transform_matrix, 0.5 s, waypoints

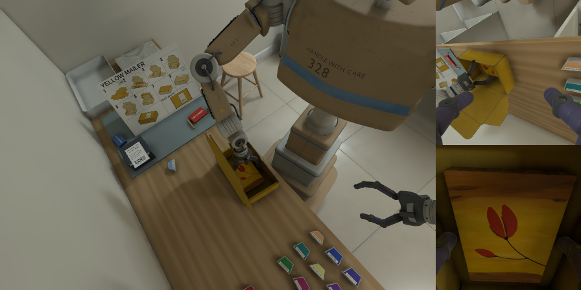R 369 -134 21, 9 24 -97, -94 34 0, 115, tips 0 -67 146, 0 65 147. L 293 252 231, 14 -70 -70, 49 67 -57, 80, tips 0 49 147, 0 -48 147. Base. Camera 653 83 950, -30 -38 -88, -64 76 -11
right matrix: -0.328 -0.940 0.090 0.369 -0.909 0.340 0.242 -0.134 -0.258 -0.002 -0.966 0.021; gripper: 0.115; thumb: 0.000 -0.067 0.146; index: 0.000 0.065 0.147
left matrix: -0.862 0.486 0.140 0.293 0.262 0.665 -0.699 0.252 -0.433 -0.567 -0.701 0.231; gripper: 0.080; thumb: 0.000 0.049 0.147; index: 0.000 -0.048 0.147
base: 0.000 0.000 0.000

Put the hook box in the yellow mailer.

right matrix: -0.328 -0.940 0.090 0.369 -0.909 0.340 0.242 -0.133 -0.258 -0.002 -0.966 0.043; gripper: 0.114; thumb: 0.000 -0.066 0.146
left thumb: 0.000 0.048 0.147
